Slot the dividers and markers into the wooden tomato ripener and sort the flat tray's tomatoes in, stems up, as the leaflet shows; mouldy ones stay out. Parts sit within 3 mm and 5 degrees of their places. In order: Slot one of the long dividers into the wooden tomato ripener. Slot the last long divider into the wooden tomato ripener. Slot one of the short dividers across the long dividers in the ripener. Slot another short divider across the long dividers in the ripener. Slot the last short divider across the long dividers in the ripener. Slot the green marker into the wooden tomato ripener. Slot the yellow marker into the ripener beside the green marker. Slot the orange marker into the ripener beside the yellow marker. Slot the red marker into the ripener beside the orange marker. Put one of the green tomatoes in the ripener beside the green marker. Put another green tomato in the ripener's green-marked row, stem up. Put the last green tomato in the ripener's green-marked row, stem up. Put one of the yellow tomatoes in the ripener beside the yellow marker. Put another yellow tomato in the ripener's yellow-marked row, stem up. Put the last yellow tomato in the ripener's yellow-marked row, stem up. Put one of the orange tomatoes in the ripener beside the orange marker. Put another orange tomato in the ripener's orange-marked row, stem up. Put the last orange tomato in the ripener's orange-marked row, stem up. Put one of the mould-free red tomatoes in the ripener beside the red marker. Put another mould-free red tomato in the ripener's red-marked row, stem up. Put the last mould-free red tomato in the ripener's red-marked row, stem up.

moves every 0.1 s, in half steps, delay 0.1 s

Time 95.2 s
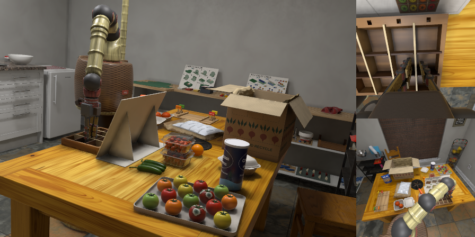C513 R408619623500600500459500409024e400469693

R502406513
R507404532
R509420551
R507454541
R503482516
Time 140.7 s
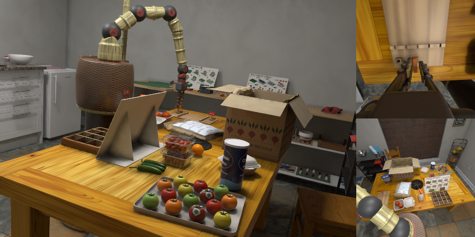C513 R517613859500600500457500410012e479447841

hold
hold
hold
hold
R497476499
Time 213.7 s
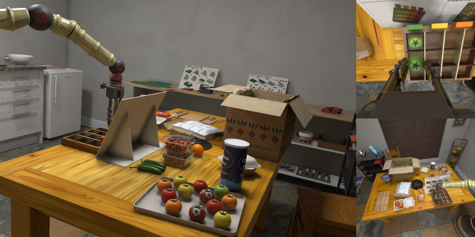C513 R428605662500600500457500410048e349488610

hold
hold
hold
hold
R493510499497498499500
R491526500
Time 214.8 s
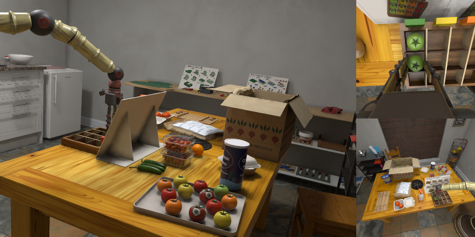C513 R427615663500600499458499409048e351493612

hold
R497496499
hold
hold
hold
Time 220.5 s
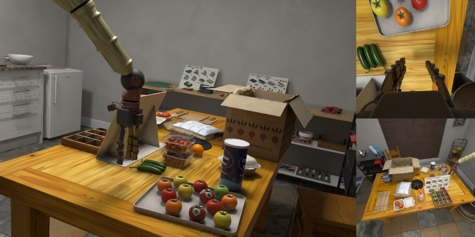C513 R474602521500600500458500409062e403461493

B516435499
B516439500
B515443500
B513448500
B511454500
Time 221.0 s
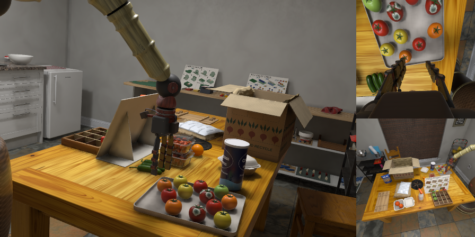C513 R503603507500600500458500409062e432461478

B510460500
B508467500
B506474500
B505482500
B503490500
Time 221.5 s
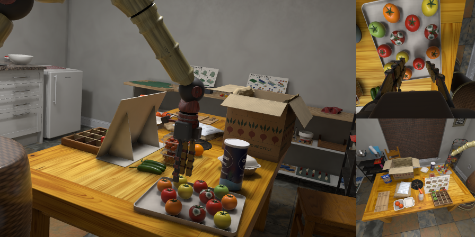C513 R518602499500600500458500409062e447460471

hold
hold
hold
hold
hold
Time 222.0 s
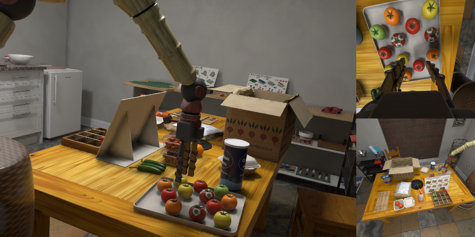C513 R519602499500600500458500409062e448461470

hold
hold
hold
R510496506
R528496516
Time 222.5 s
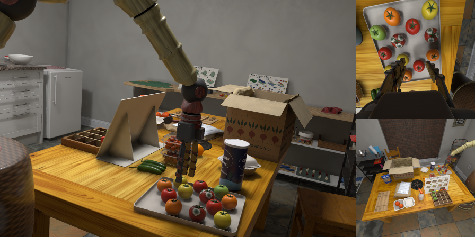C513 R520602499500600500458500409062e449461471

R551498527
R567500537
R578498542
R582496545
R582496545
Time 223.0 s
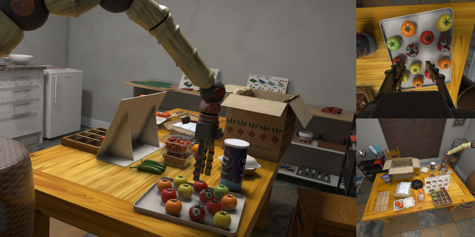C513 R538603509499600499458499409062e458474476

R576498543
R563508534
R548518526
R527522514
R509516505
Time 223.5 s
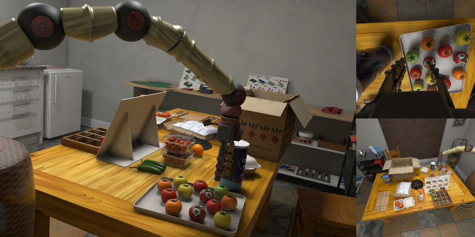C513 R554607517499600499458499409062e467490480

R500506500
hold
hold
R503508501501500497500
R506522504
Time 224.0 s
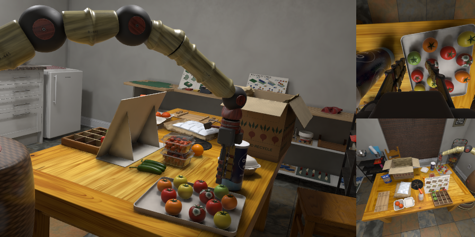C513 R555608517500600500458500409062e468491480

R505534502502498499500
R505538502
R502528499
R497518499
R496504500
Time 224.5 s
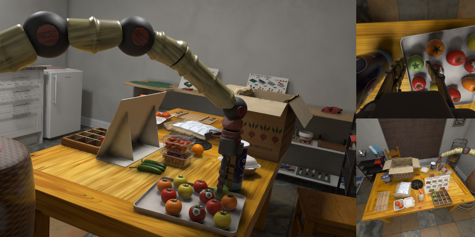C513 R556617518500600501458501409062e470498481

hold
hold
R497496499500500500481
hold
hold
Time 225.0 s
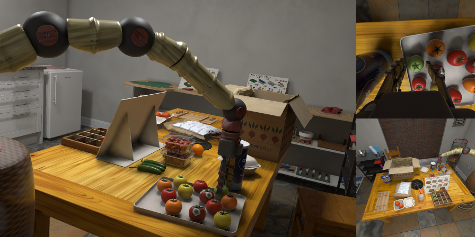C513 R556618518500600501459501409062e470498481

hold
hold
hold
hold
hold
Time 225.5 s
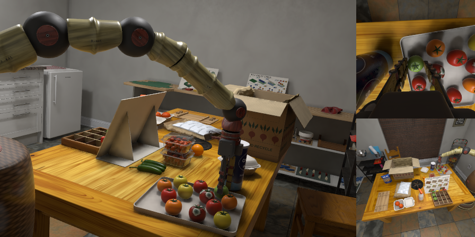C513 R556618518500600501459501409048e470498481

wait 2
R497476499
R497454499
R495424498
R487408495
R469404486
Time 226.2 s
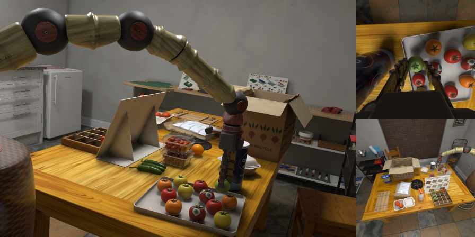C513 R556608518501600501459501409048e467488480

R444414476
R421436465
R407454459
R398466454
R400470455
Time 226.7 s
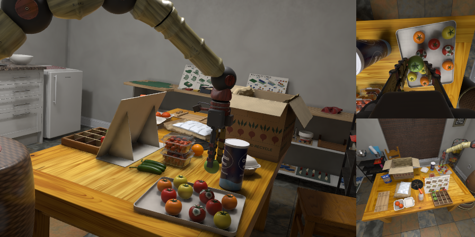C513 R538591510502600501459502409048e452464473

R410474461
R424478468
R445484478
R464490484
R481494494
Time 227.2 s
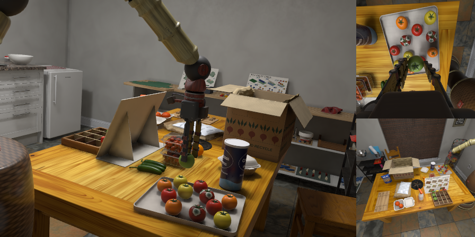C513 R519585501501600501458501409048e440452468

R495494498498500501500
hold
hold
hold
B499504500
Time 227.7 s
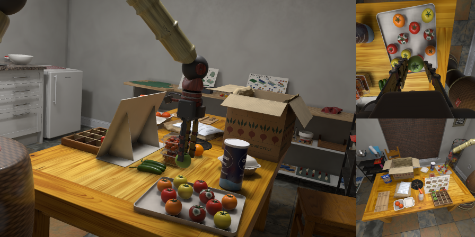C513 R518585501500600500458500409048e440452468

B498510500
R494496501 B496517500
B495525500
B493532500
B492539500
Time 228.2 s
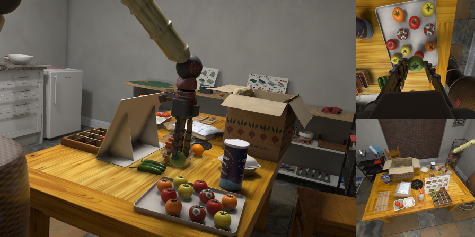C513 R510585505500600500458500409048e430452473

B491545500
B490550500
B488555501
B487560501
B487563500
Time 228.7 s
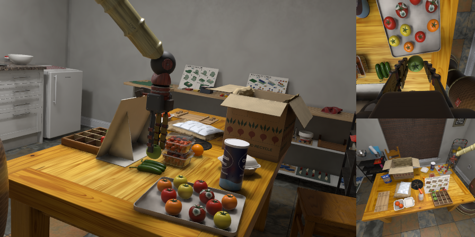C513 R487585518500600500459500409048e406452487

B486566500
B485568501
B485569501
B486569500
B486568500
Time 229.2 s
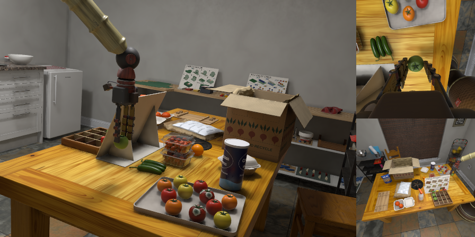C513 R455585535500600500459500409048e374452505

B486566501
B486564501
B487561500
B488557500
B489553500
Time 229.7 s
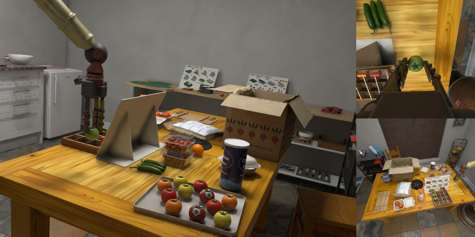C513 R424585552500600500459500409048e344452521

B490548500
B491541500
B493534500
B494528500
B496521500
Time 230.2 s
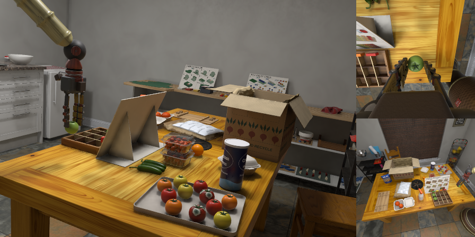C513 R404585563501600500459500409048e326452531

B497514501
hold
B503503500
B510504500
B517507500
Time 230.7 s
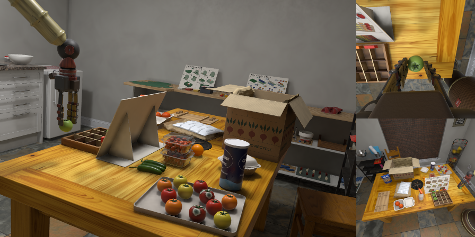C513 R400585566500600500459500409048e323452535

B523511500
B528514500
B533516500
B536517500
B537518500
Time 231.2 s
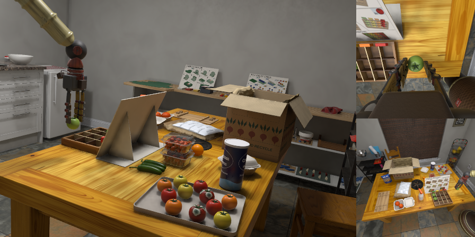C513 R404585582500600500459500409048e327452551

B537518500
B535517501
B531515501
B527513500
B521510500
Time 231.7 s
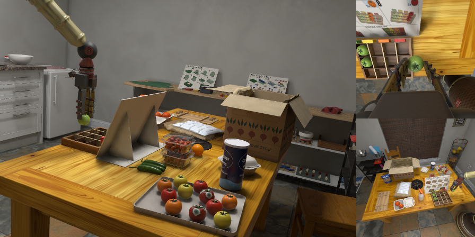C513 R409585602500600500459500409048e332452570

B514507500
B507503500
hold
hold
hold
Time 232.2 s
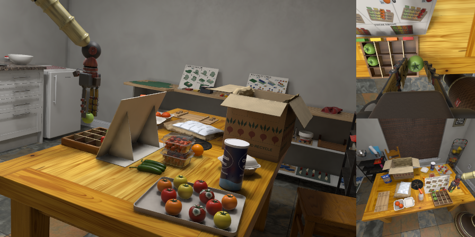C513 R410585607500600500459500409048e333452574

hold
hold
hold
hold
R497498517
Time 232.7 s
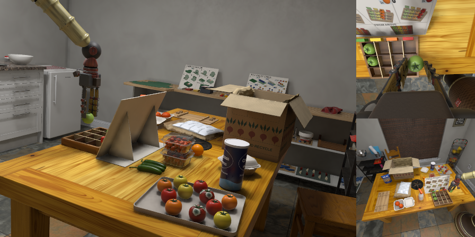C513 R410585607500600500459500409048e333452574

R499502538
R499508567
R500510587
R501512599
R501512604
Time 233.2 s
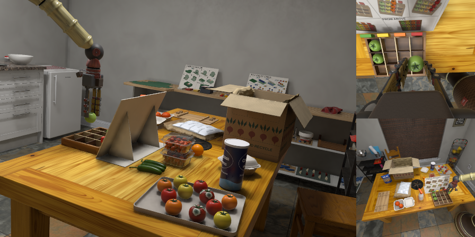C513 R411588622500600499459499409048e336458584

R501512604502502499500
R501512604
R500514605
R500514605
R501520599
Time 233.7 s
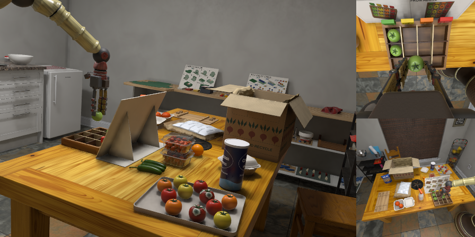C513 R412592651500600499458499409048e339470599

R501526589
R500538564
R500546540
R499542516
R499528503
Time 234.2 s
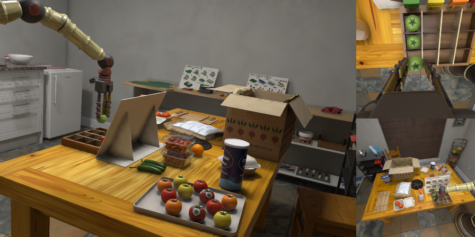C513 R412603669500600499458499409048e342483609

R498510496
R498500496
hold
hold
hold
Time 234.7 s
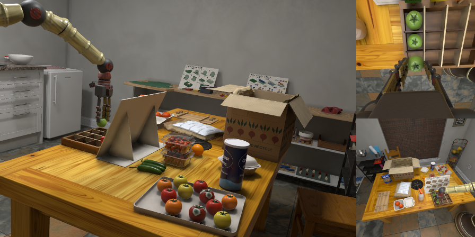C513 R413605669500600500458500409048e342484609

hold
hold
R499496498
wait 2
R497510499
R496524500
R496536500
R497534499
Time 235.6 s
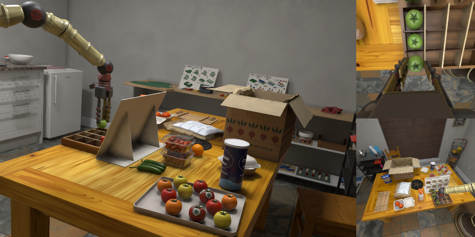C513 R412609669500600500458500409048e343487610

R498526496
R498516496500502500510
R497506499500502500506
hold
hold
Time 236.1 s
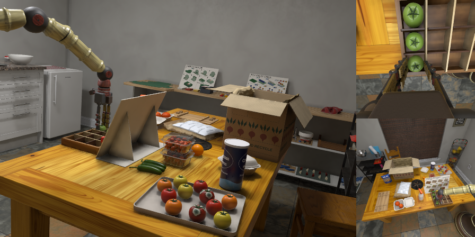C513 R412615669500600500458500409048e344490611

hold
hold
hold
hold
R498478496
R499458489
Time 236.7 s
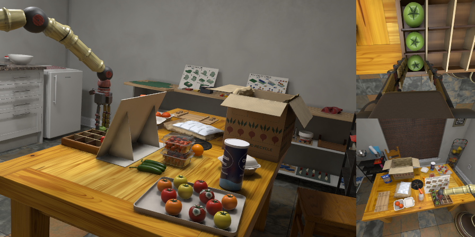C513 R412614669500600500458499409054e344490611

R499440471
R497438448500500500508
R497452421
R497476402500502500500
R496492391
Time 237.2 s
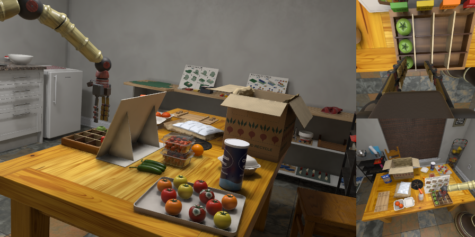C513 R412603654501600500457501410056e341475601

R498496390498502501500
R499496392498504501500
R497496393
R495496393498502501500
R496496395498502501500
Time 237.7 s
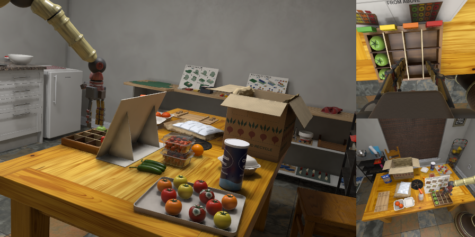C513 R412602625500600500455501411062e340465586

R495496407
R496496422498502501500
R497496448
R498498468
R497498484
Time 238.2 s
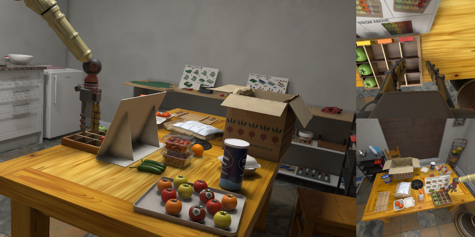C513 R411602607500600500454500411062e340461577

hold
hold
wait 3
R496496502
hold
hold
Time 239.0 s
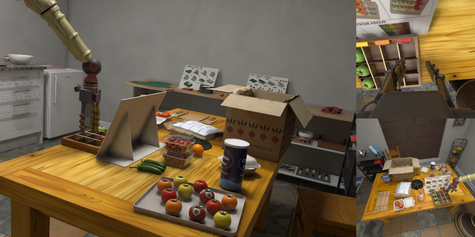C513 R411603607500600500454500411062e340461577

hold
B497499500
B487496500
B473493500
B460489499
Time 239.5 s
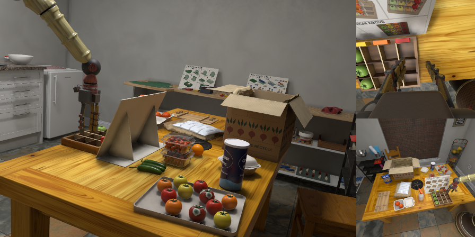C513 R409603602500600499454499411062e338461571

B450486499
B443485499
B442485499
B445485499
B452486499
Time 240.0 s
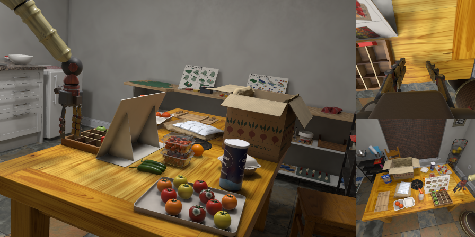C513 R396602574500600500454500411062e326461545

B462489499
B475493500
hold
B500495500
B505488499
